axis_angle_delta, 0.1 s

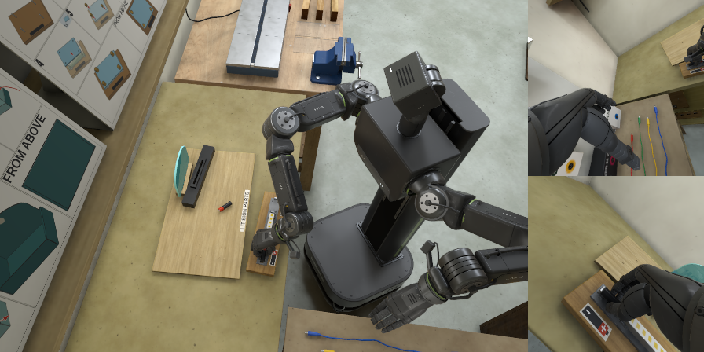R 536 78 40, 2 5 -100, 92 -40 0, 7, tips 13 30 104, 18 50 105, 4 48 104, -9 36 47, -18 35 42. L 359 411 315, 0 0 -100, -100 0 0, 81, tips 13 10 103, 18 -89 104, 3 -90 105, -11 -90 102, -24 -88 86. Camera 714 518 1267, -20 -49 -85, -92 39 -1

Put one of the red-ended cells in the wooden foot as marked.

right position: 0.1 0.0 -0.1; rotation: -0.73 0.68 -0.06 0.4; gripper: 0.9; thumb: 0.0 -0.2 0.0; index: 0.0 0.2 0.0; middle: 0.0 0.2 0.0; ring: 0.0 0.0 0.0; little: 0.0 0.0 0.0
left position: 0.4 0.1 -0.1; rotation: 0.00 0.81 0.58 0.2
